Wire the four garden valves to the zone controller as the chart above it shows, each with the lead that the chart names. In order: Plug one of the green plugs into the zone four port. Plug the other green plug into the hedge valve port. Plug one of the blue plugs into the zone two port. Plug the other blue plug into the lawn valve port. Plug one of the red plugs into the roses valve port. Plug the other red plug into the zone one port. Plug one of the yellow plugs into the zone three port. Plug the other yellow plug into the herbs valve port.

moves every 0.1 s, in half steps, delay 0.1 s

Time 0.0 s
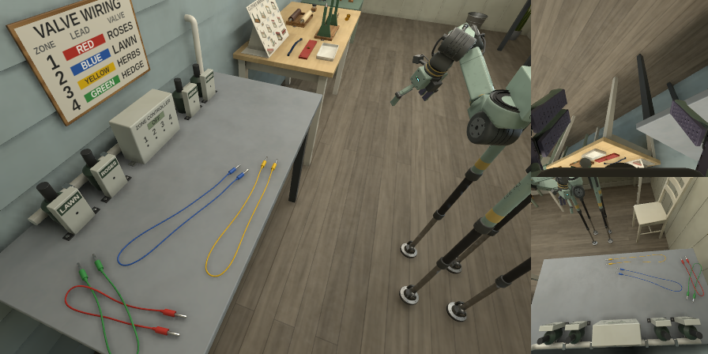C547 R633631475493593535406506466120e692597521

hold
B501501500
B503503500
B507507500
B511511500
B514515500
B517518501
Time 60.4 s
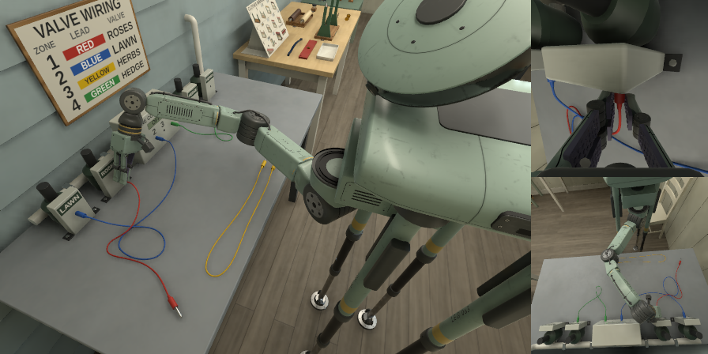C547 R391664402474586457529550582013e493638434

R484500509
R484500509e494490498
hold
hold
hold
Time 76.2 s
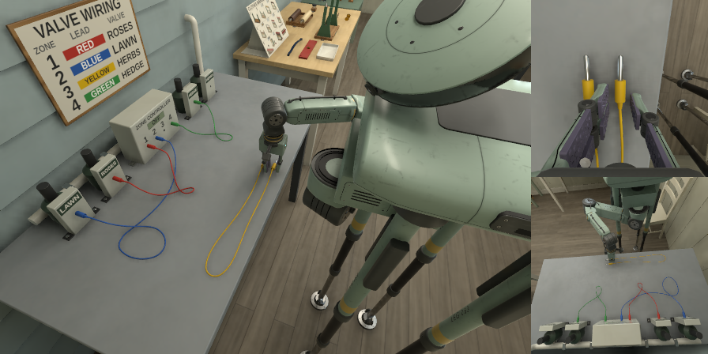C547 R512677431503599510595500468025e600621432

hold
hold
hold
hold
hold
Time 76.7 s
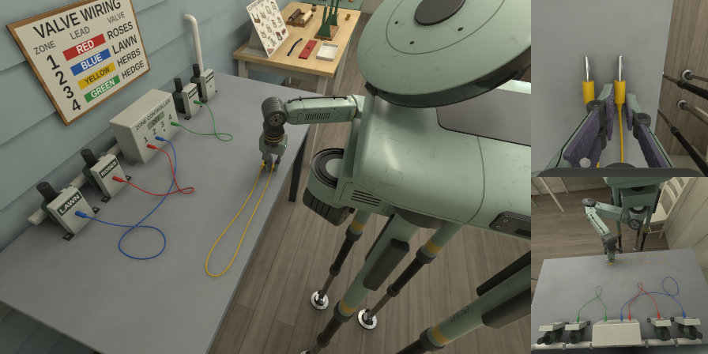C547 R512677431503599510595500468013e600620432

R497484500
R493466502
R471442509499492501500
R447430517499482504500
R428436524508464509500
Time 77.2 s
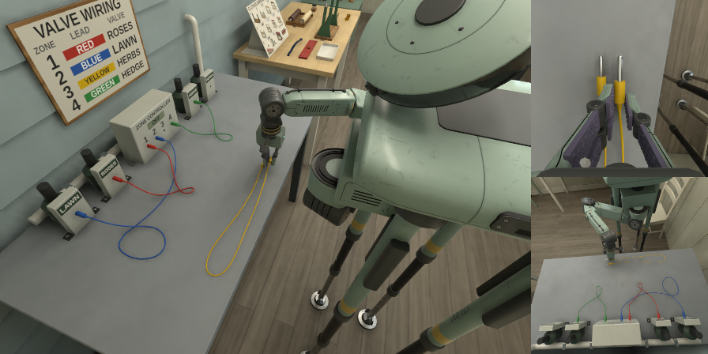C547 R507668432502600509596501472013e597618433

R415452526516448515500e454494528
R410466527528442520500e460504524
R410476527538442520500e471510520
R408486528544442520500e471514517
R408492528544446517500e470512516
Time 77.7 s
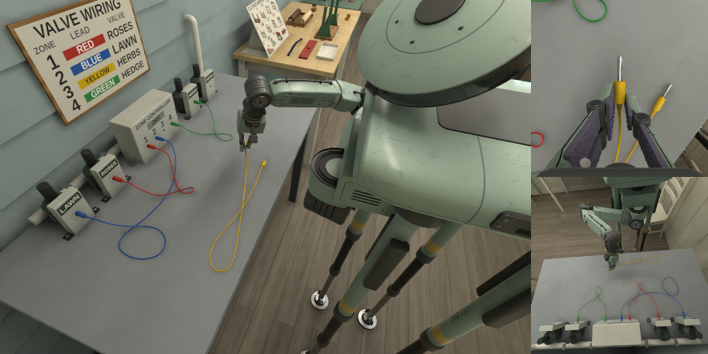C547 R485657439480594528597515521013e585616440

R405500528546446514500e468508515
R403504531546446509500
R401506533535446496500
R400510534519448482500e422488522
R403512537499450465500e395478522
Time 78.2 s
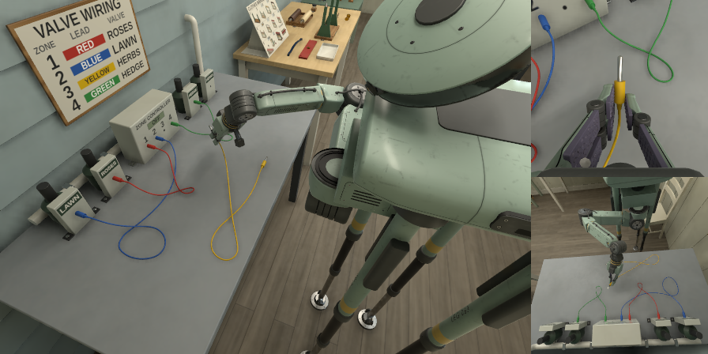C547 R459658448458580542573503568013e574618445

R410510538482454454500e372478518
R417512533473458452500
R418514532470460455500
R420516530474470466500
R427518529480482477500
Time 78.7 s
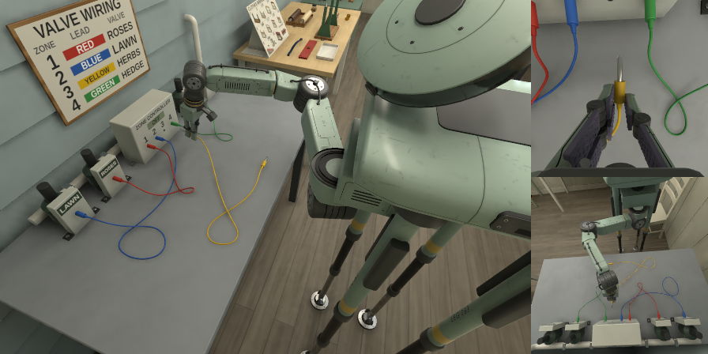C547 R435661457483598511539497592013e539615449

R446514522491492489500e418506484
R464508514e457500488
R484502509e483500495
R495502503e496498499
R500502500500500500500
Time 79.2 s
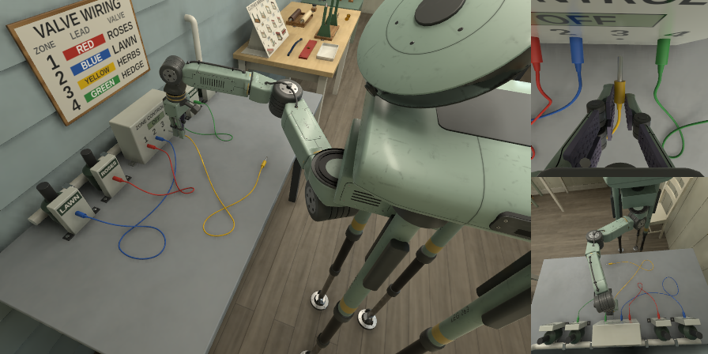C547 R425663461490599504534500594013e519617445

hold
R499500501
R492500503500498500500
R483502507
R481502507
R485500505
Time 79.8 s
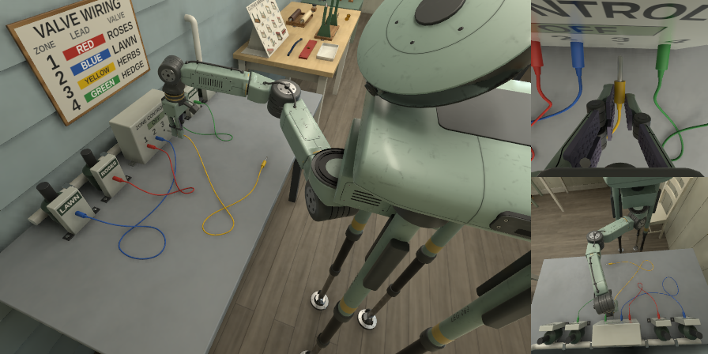C547 R423664462490599503533500594013e517617445

R488500505
R486500507
R481500507
R478500507
R478500507
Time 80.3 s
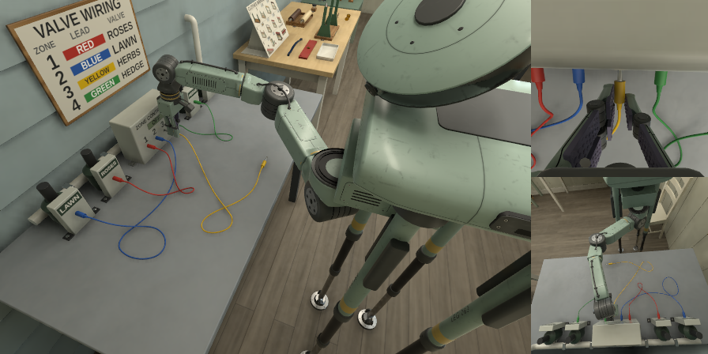C547 R418664463490599503533500594013e512617443

R476500506
R476500509
R475500507
R474500509
R475498507
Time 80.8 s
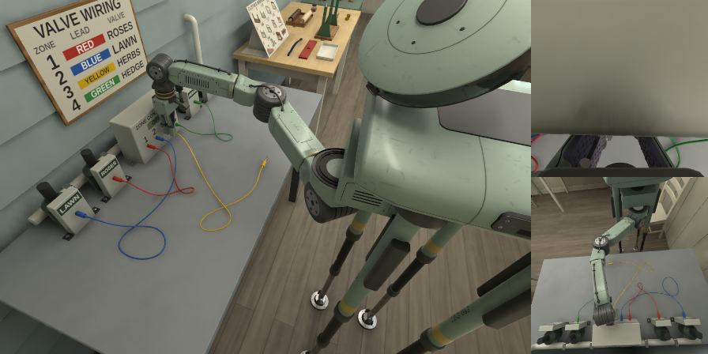C547 R415664465492600503533500594013e505618440

hold
R485498502
hold
hold
R496498502
R503498500
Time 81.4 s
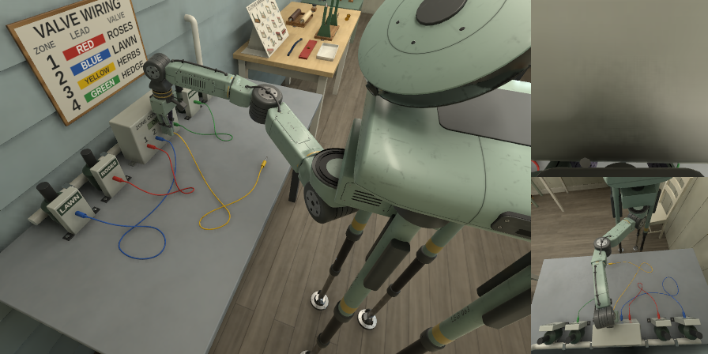C547 R413664465492600503534500594013e503618439

R503498500
R503498500
hold
hold
R501498501500500500515
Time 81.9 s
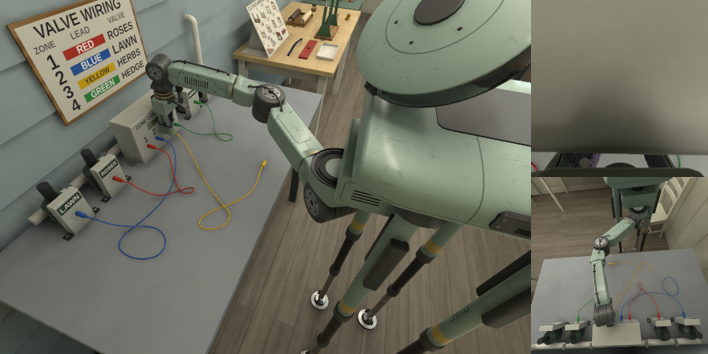C547 R413664465490599504533500594013e506618440

hold
R500496500
R501496499
R510488495e513486503
R524480491501500501500
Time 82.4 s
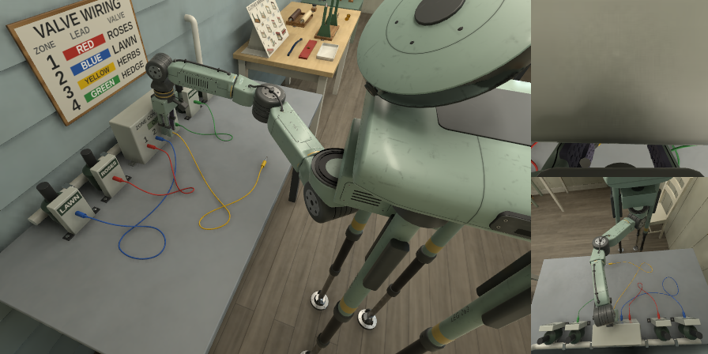C547 R414663465490599503533500594028e506618440

R548466481506506508500
R571460474512512516500
R576466471520524526500e636474530
R572478470523532534500e641474518
R573486469524538542500e645484508
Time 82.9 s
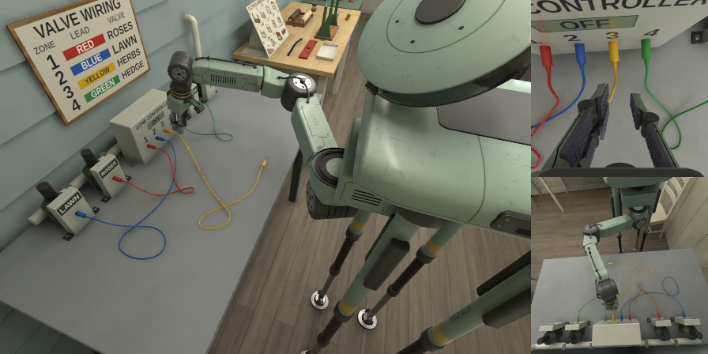C547 R429655459476595518546495589028e528612447

R580490467523542550500e646502501
R590492462516544549500e636512492
R595494459500546540500e617516486
R601498458485548529500e597516481
R600500463474550520500e577512480
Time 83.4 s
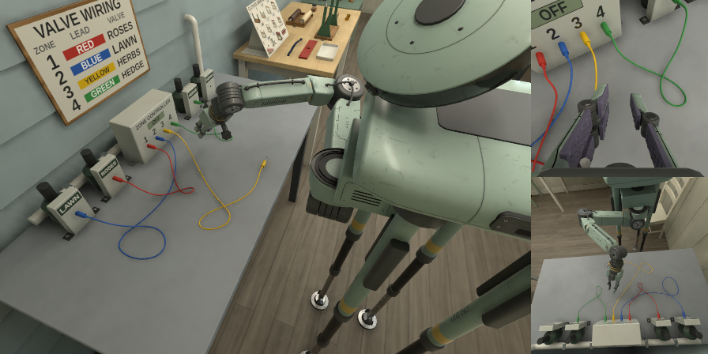C547 R453652450454577544577510563028e565612446

R600504463465552509500e561506479
R594506466457550494500e539496483
R589508469449552482500e518486489
R581510472447552472500e500476494
R583514472448552468500e497478495
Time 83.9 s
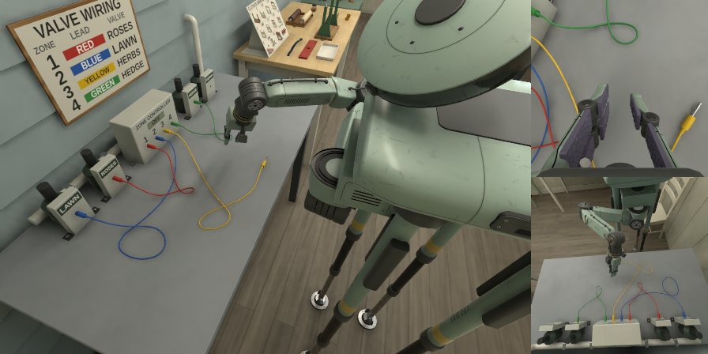C547 R478653441474591532596523514028e581613441

R586518469457554467500e505478491
R582522471472546475500e520486486
R576528471485528484500e538500481
R558530477494512492500
R535528485
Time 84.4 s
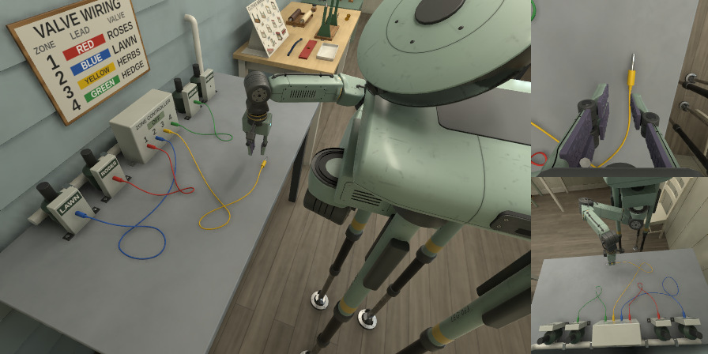C547 R499660433501599511596502474028e586609438

R514518493
R504508498
R500502500499500499500
hold
hold
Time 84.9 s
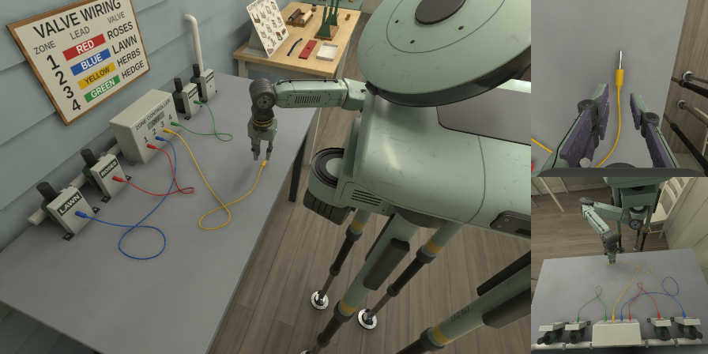C547 R502663432502599510596500473028e590612436

R502510507500502500500
R501520511500504500500
R501534511500506500500
R500546506501508499500
R500546503
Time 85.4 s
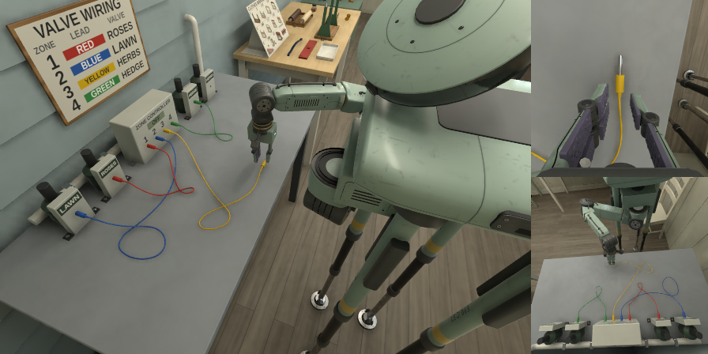C547 R502669434503599510595500469028e590614437

R499540501500502500500
R500528500
R500518500500500500479e500502500
R500508503
hold
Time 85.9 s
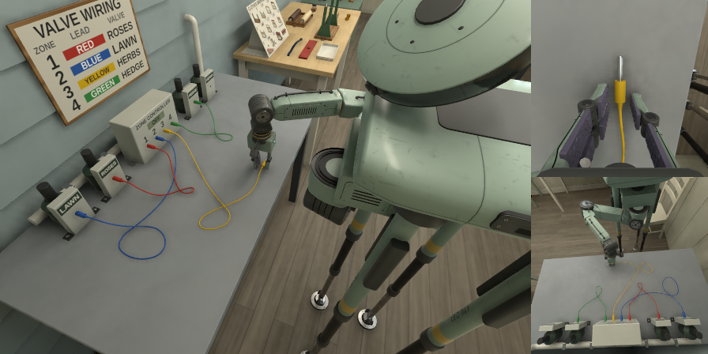C547 R502677434504599510595499468026e590618438

hold
hold
hold
hold
hold
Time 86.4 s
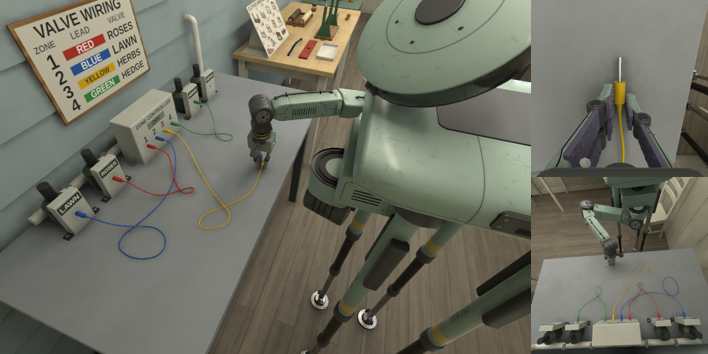C547 R502677434504599510595500468013e590617438

R500484500
R499466501
R495438512
R490420523
R485422538e483462498
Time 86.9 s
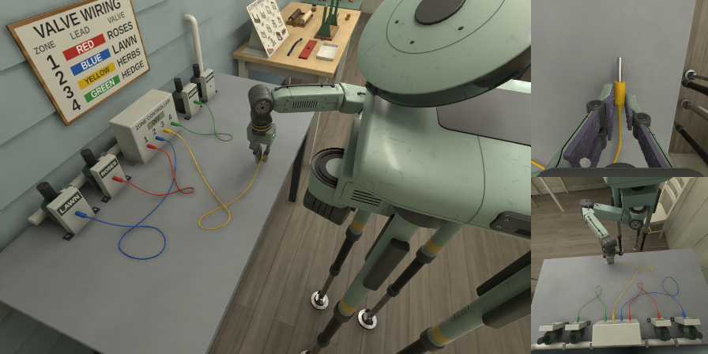C547 R502667436504599510595500468013e589615437

R482440548
R483464544
R488482532
R494494513
hold
